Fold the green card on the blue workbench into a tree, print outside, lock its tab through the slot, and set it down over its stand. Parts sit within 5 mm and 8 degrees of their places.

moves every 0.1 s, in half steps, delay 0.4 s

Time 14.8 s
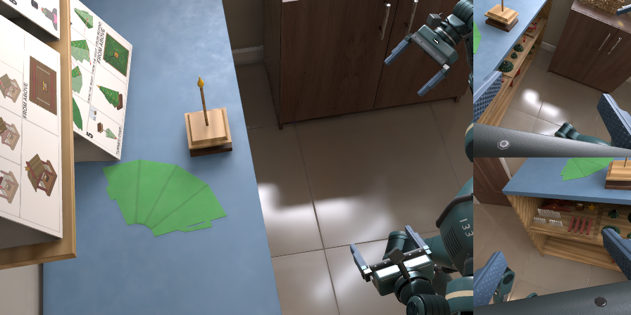C560 R583831493430551449441500581110e651873520 L556816379476546586595492530110e550853295

hold
B500499502
B501495506
B501491513
B502486520
B503482527
B504477532
B504474537
B505470542
B505468546
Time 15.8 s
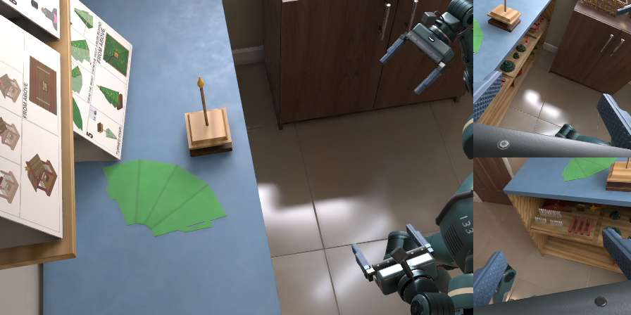C560 R579831495432551446438500578110e645873526 L557816380473546585594492534110e557853296

B506466549
B506464552
B507463554
B507462554
B507462554
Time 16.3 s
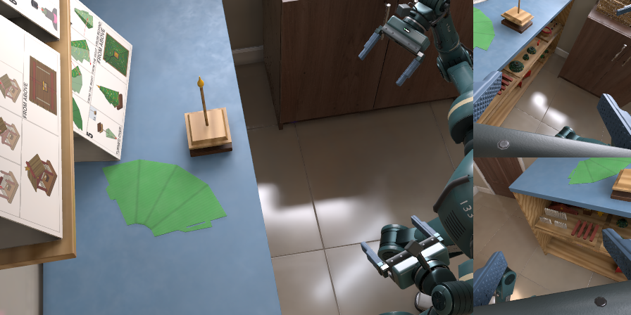C560 R567831500440551438428500569110e630873539 L561816383462546580588492547110e570853299

B507463553
B506465552
B506466549
B505468546
B505471541
